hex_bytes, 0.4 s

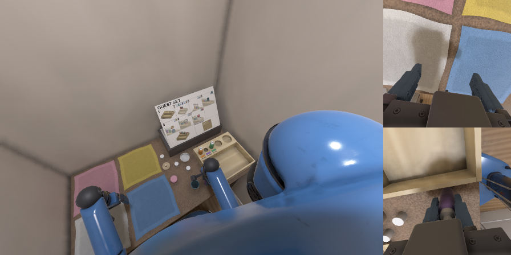R 91 828 258, 0 100 0, 49 0 -87, 29. L -376 764 110, 0 100 0, 87 0 50, 94. Base. Camera 891, 0 78 63, 100 0 0

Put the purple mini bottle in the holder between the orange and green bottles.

8BB7844E57FD816800C18800800800800800800000800800800
